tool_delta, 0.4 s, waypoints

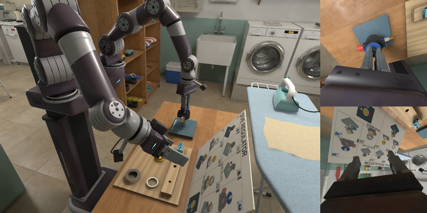R 46 382 389, 70 68 20, -40 15 90, 76. L 135 496 838, 0 100 1, -75 1 -66, 12. Base. Camera 1453, 1 52 86, 100 -1 0

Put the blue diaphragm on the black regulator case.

R500500500 L501500504500496500488 B500500500
